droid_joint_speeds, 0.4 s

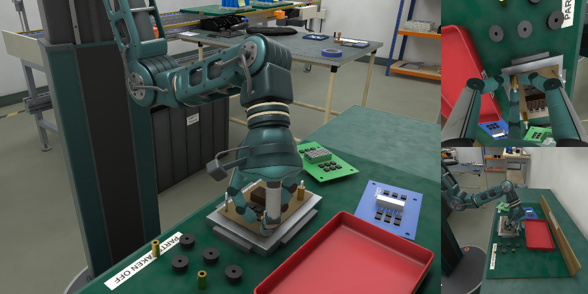R joints -16 13 102 -26 -85 -141, 491 68 64, 0 0 -100, -89 46 0, 22, tips 0 -19 152, 17 10 152, -17 10 152. Torso joints 705. Base. Camera 842 -242 428, -75 49 -46, 55 84 0

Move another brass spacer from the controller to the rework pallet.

[0.00, -0.01, -0.03, 0.00, 0.03, 0.02, 0.93, 0.000, 0.018, 0.000, -0.011, -0.008, 0.000, 0.012, -0.006, 0.000, 0.000, 0.000, 0.000, 0.000]
